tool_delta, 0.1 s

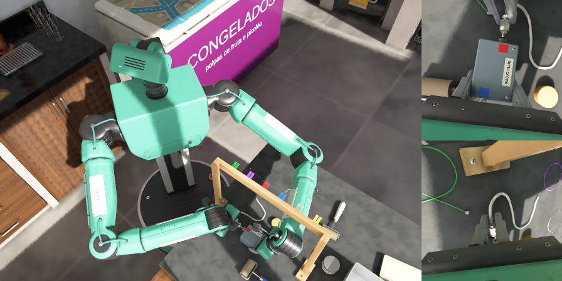R 18 1212 513, 28 90 33, 58 -43 69, 13. L 104 1221 432, -39 86 32, 64 0 76, 60. Base. Camera 2047, -5 80 60, 100 6 0

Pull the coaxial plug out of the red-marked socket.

R508500500500500500487 L499500501501499500490 B500500500
